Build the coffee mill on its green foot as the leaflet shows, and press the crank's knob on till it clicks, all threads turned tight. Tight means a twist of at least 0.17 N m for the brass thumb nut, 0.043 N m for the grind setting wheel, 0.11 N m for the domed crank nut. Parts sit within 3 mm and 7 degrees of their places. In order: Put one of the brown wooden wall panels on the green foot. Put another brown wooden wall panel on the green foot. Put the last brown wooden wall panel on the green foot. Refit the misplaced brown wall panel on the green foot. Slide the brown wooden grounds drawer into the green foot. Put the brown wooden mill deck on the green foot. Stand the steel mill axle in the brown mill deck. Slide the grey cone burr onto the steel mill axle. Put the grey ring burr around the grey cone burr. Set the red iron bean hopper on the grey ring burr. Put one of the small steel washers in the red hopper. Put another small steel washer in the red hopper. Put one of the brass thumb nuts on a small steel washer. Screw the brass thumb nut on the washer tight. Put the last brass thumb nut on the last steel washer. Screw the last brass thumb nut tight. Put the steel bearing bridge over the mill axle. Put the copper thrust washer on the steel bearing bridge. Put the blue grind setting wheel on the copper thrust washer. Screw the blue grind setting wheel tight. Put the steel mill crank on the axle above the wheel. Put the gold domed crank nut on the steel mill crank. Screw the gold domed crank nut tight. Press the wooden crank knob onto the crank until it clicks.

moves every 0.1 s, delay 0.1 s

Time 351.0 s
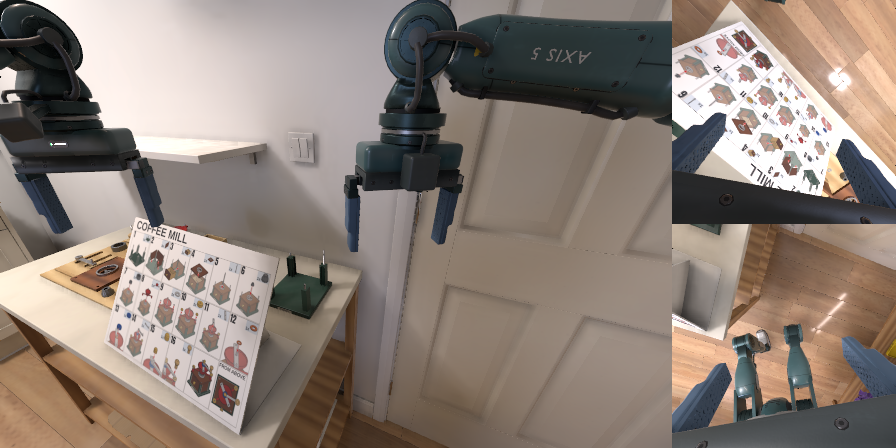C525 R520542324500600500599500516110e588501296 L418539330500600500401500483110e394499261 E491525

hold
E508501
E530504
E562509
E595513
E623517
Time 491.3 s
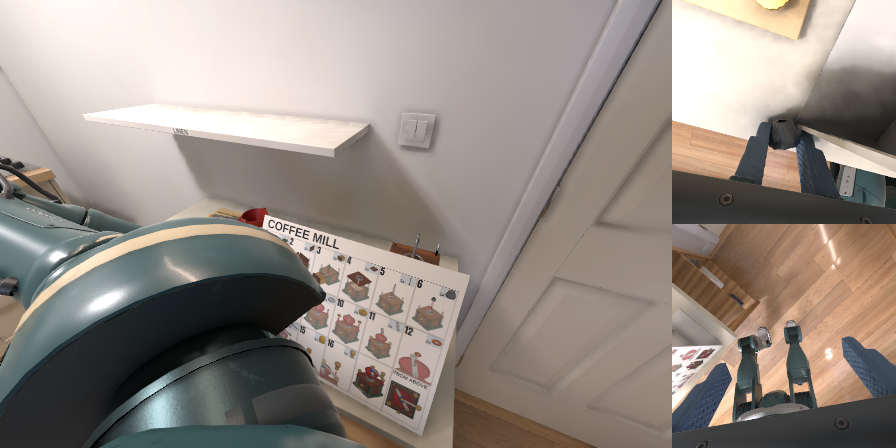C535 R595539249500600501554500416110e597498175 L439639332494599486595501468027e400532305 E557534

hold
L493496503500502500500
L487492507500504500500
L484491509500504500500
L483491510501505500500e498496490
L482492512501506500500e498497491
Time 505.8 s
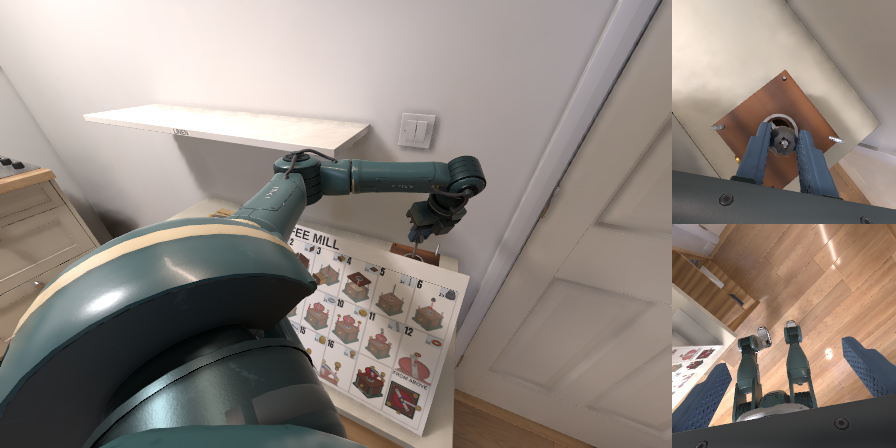C535 R595539249500600500554500416110e597498174 L550597377488591539596501528026e482549357 E557534

L500509501500521500500
L501511501501526500500
L501513500501528499500
L501513500501528499500
L501512499500527500500
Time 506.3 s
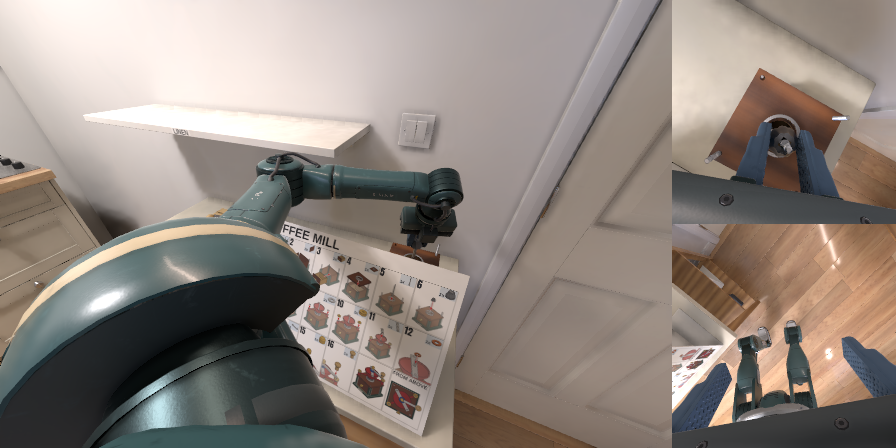C535 R595539249500600501554500416110e597498174 L551602377506591541599501484026e474550357 E557534

L501512499500526500500
L501513500501519500500
L500514500501510500500
L500513499500504500500
L500511500
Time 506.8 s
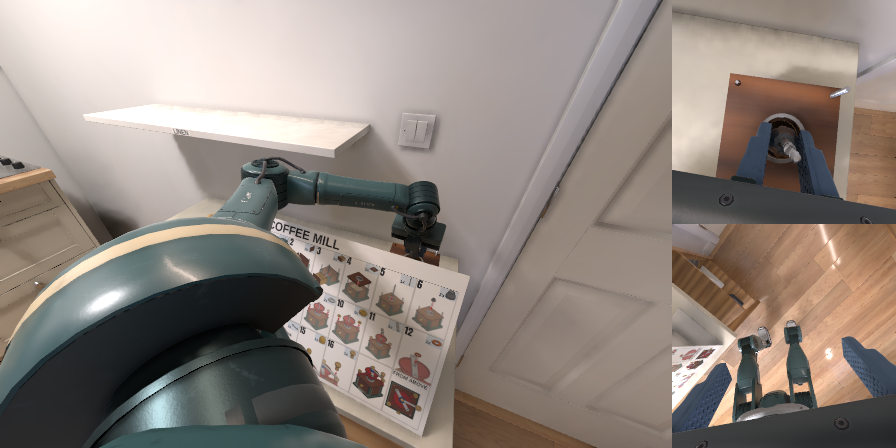C535 R595539249500600501554500416110e597498174 L551610377519591537588502452026e466552357 E557534

L500506500
hold
hold
L500500500
hold
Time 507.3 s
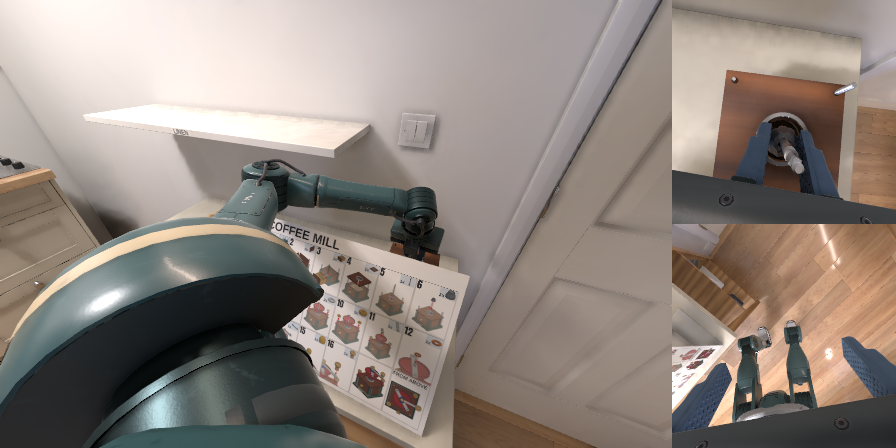C535 R595539249500600501554500416110e597498174 L551612377519591537588501452026e466553357 E557534

L500503500
L500506500499500500500
L500506500
L500504500500500500512
hold
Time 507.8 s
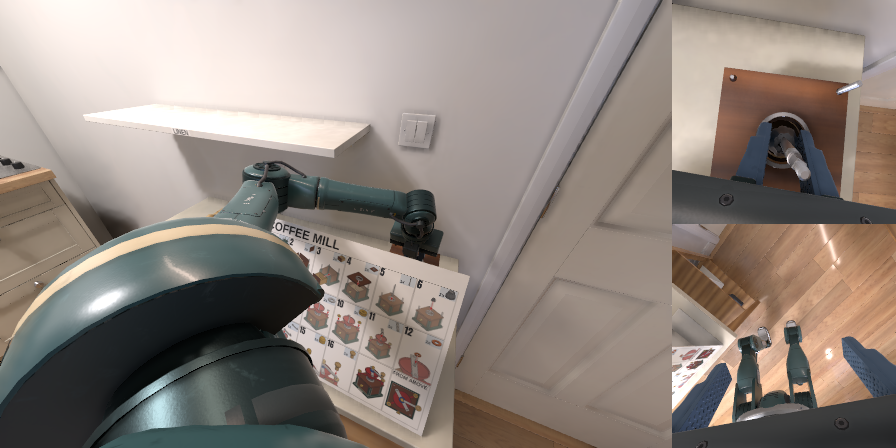C535 R595539249500600500554500416110e597498174 L551614377519591536588501452026e466553357 E557534

hold
hold
hold
L500501500
hold
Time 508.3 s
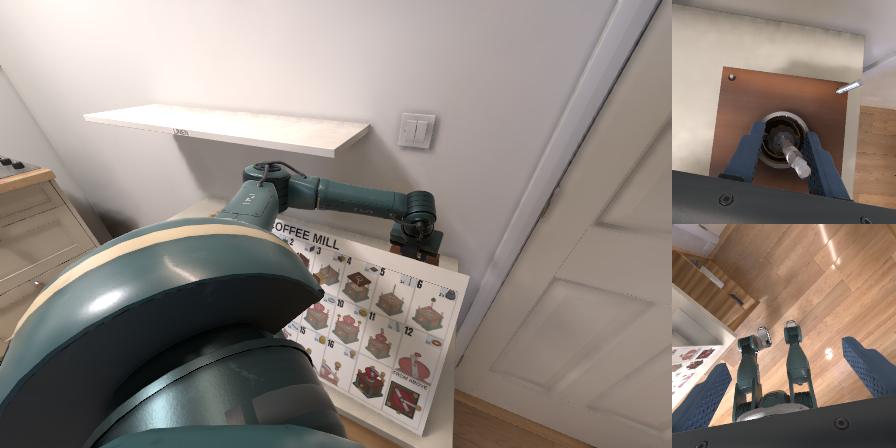C535 R595539249500600501554500416110e597498175 L551614377519591537588501452038e466553357 E557534

hold
L499489500
L498476498
L494462494501500501500e493484501
L488455490501500501521
L482452487501499501500
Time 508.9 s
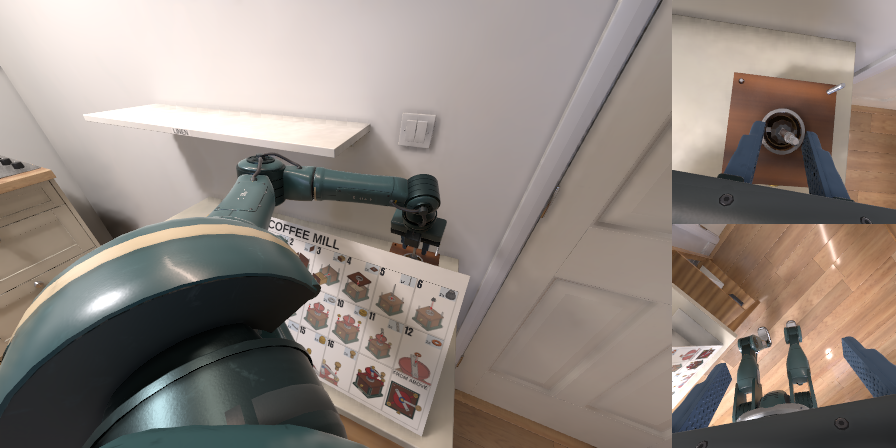C535 R595539249500600500554500416110e597498174 L549602375518591537588502452038e465550357 E557534

L476454485502499501500
L471457485
L467459486501500501500
L462463489
L458467492500501499500
